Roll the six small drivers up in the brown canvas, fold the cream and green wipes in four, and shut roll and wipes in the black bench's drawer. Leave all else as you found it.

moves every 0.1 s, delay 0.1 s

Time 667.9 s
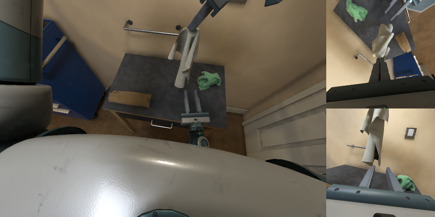C565 R535637338495496600600500505040e572650193 L523567355470587539442516420002e461492337

hold
hold
hold
hold
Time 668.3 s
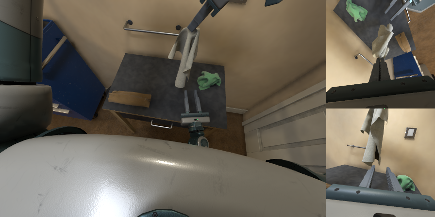C565 R535637338495496600600500505040e572650193 L523567355470587539442516420002e461492338

hold
hold
hold
hold
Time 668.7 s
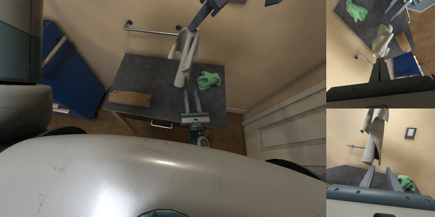C565 R535637338495496600600500505040e572650193 L523567355470587539442516420002e461492338

hold
hold
hold
hold
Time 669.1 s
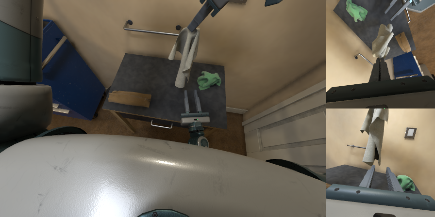C565 R535637338495496600600500505040e572650193 L523567355470587539442516420002e461492338

hold
hold
hold
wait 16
R498498506500501500494
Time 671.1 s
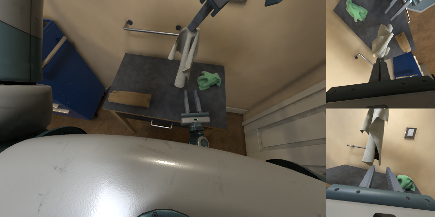C565 R535637338495496600600500505040e572650193 L523567355470587539442516420002e461492338

R496496513500502500487
R495495521500504500500
R494495523500504499500
R495496522
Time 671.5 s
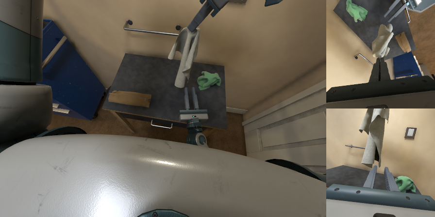C565 R534636342498496600600500502027e570652197 L523567355470587539442516420002e461492338

R496497519500502500500e494507523
R498498515e497506519
R499498514e499505517
R500499513e501504517
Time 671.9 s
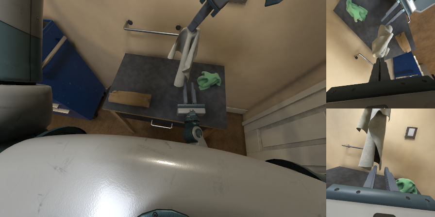C565 R533635349500496600600500500027e568654205 L523567355470587539442516420002e461492337

R500499514e502504517
R500499513e502503517
R499498513e502503517
R499499510e502503514
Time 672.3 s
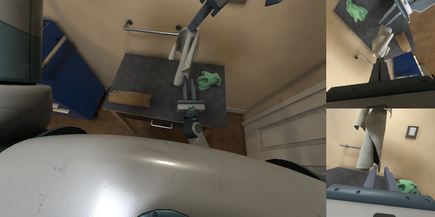C565 R533635354500496600600500500027e568655210 L523567355470587539442516420002e461492337

R499499508e502502511
Re502501507
hold
L499499499
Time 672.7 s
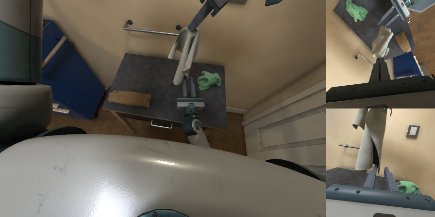C565 R533635357500496600600500500027e568656214 L523567355470587539442516420002e461492337

hold
hold
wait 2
R499499500500500500491
R498499500500500500483
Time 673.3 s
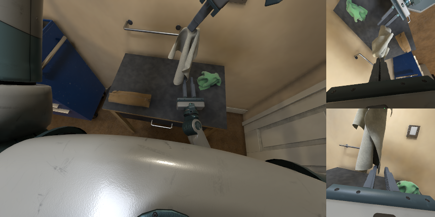C565 R533635357500496600600500500027e568656214 L523567355470587539442516420002e461492337

R497499500
R497499500500500500495
R497498501500500500495
R497498501
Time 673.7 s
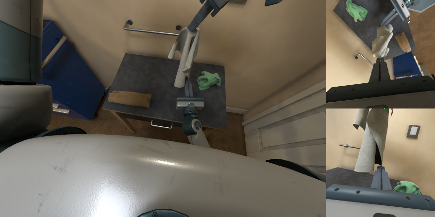C565 R532635357500496600600500500002e568656215 L523567355470587539442516420002e461492337

hold
hold
hold
hold
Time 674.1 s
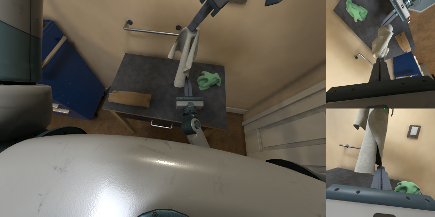C565 R531635357500496600600500500002e568656215 L523567355470587539442516420002e461492337

hold
hold
hold
hold
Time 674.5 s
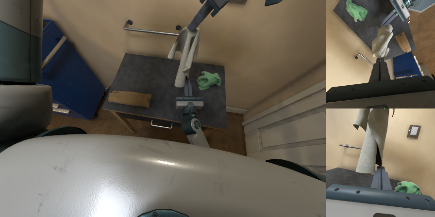C565 R531635357500496600600500500002e568656215 L523567355470587539442516420002e461492337

hold
hold
hold
hold
hold
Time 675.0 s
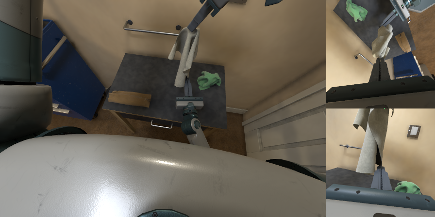C565 R531635357500496600600500500002e568656215 L523567355470587539442516420002e461492337

hold
hold
hold
hold
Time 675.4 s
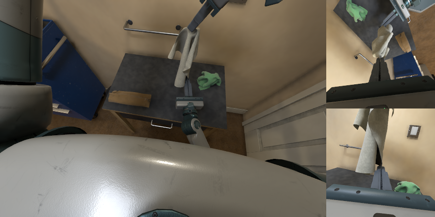C565 R531635357500496600600500500002e568656215 L523567355470587539442516420002e461492337

hold
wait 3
R499499499500499500500
hold
R499499499500497499500 L499499499500499499500
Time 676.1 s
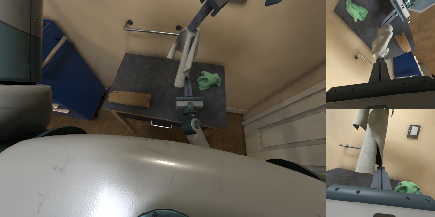C565 R531635357500496600600500500002e569656216 L523567355470587539442516420002e461492337

R498499499500495499500 L498500499499499497500
R498499499500493500500 L498500499498499496500
R498499499500492500500 L498500499498499496500
R497499498500490500500 L498500499497499495500
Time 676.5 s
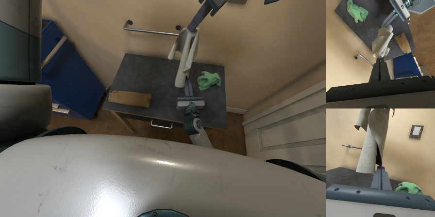C565 R531635357494496600600499506002e576656217 L523567355472588538443516420002e458492338

R497498498500488500500e540494511 L498500499497499494500
R497498498500486500500 L498500500497499493500
R496498498500485500500 L497501500496499492500
R496497498500484500500 L496501500496499491500
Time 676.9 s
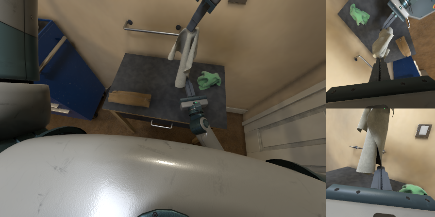C565 R530634357480496598598499520002e590653221 L522568355478591535445518419002e453494340

R498497498500483500500 L494501500495498491500
R502495498500482500500 L490502501495498491500
R506494497500482499500 L486502501495498491500
R509493496500482499500e562465524 L483503501495498491500
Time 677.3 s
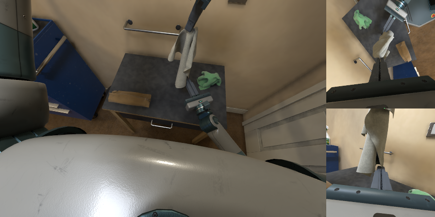C565 R530633357464496593593500536002e605648226 L521568356486594530448519417002e446496342

R510493496500482500500e557463523 L481503501495499491500
R510493496500482500500e551463521 L481503501495499491500
R510493496500482500500 L481503501495498491500
R510492496500482499500 L481504501495498491500
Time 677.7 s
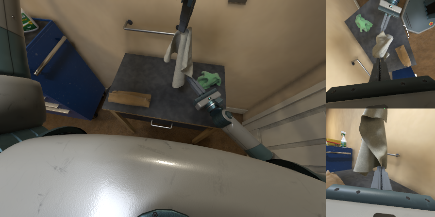C565 R534631356443496582582499557002e627633235 L514570357497597524451519415002e430501344

R510491496500482499500 L481506501496498491500e462514501
R511489496500482499500e522478513 L481507501496498491500
R511488496500482500500e517482512 L481508501495498491500
R511489496500482500500e513484514 L481508501495498491500
